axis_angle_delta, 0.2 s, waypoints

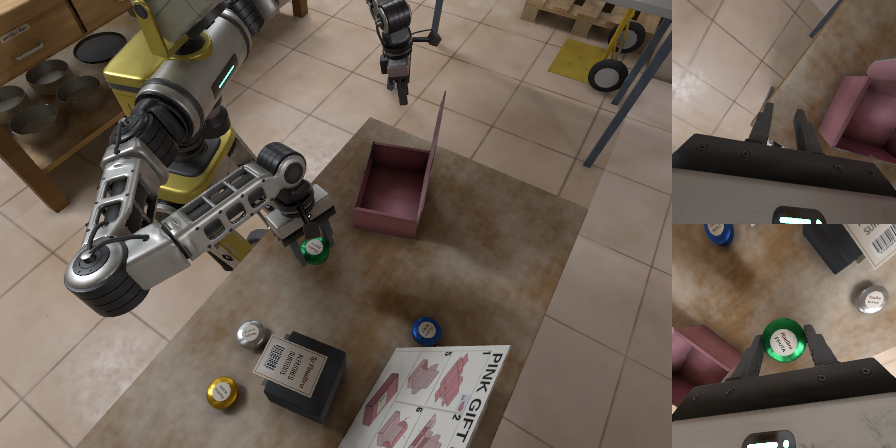R 382 -272 149, 23 -9 -97, -60 -80 -7, 55. L 459 236 130, 21 0 -98, 13 -99 3, 30. Base. Camera 552 -661 846, -17 54 -82, 96 27 -2

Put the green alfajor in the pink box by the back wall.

right position: 2.0 5.1 0.1; rotation: -0.08 -0.03 1.00 6.0; gripper: 5.3
left position: 0.0 0.0 0.0; rotation: 0.55 -0.60 -0.58 0.4
base: 0.0 0.0 0.0
